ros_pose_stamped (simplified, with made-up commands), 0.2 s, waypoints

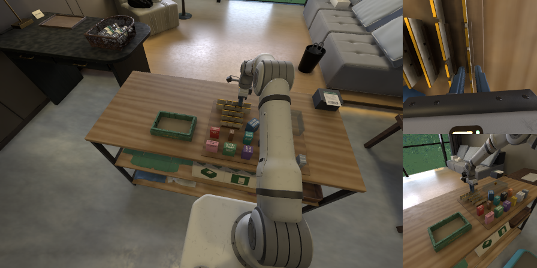R 756 76 51, 0 0 -100, 100 -1 0, 18. Base. Camera -5 163 770, 56 11 -82, 19 -98 0
pose: {position: {x: 0.7563, y: 0.0755, z: 0.0513}, orientation: {x: -0.711, y: -0.703, z: -0.001, w: 0.002}}
gripper: {position: 0.0184}
base: {forward: 0.0000, left: 0.0000, turn_left: 0.000}

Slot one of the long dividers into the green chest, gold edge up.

pose: {position: {x: 0.7561, y: 0.0754, z: 0.0423}, orientation: {x: -0.711, y: -0.703, z: -0.002, w: 0.002}}
base: {forward: -0.0002, left: 0.0000, turn_left: 0.000}
